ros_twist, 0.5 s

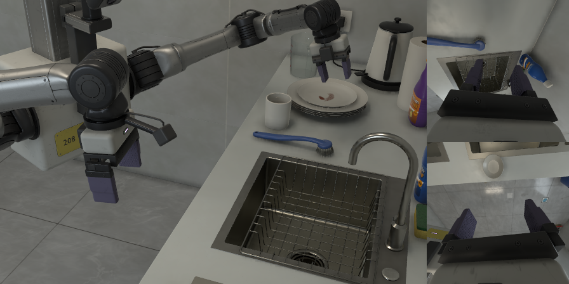R 571 -260 1124, 8 4 -100, 50 -87 1, 94. L 500 545 1030, 33 10 -94, 89 30 35, 54. Base. Camera 1159 -672 1616, -58 63 -52, 73 68 1

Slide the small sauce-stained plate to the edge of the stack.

right_twist: {linear: {x: 0.000, y: 0.000, z: 0.000}, angular: {x: 0.00, y: 0.00, z: 0.00}}
right_gripper: {position: 0.094}
left_twist: {linear: {x: -0.050, y: 0.215, z: -0.061}, angular: {x: 0.09, y: -0.17, z: 0.17}}
left_gripper: {position: 0.045}
cmd_vel: {linear: {x: 0.000, y: 0.000}, angular: {z: 0.000}}
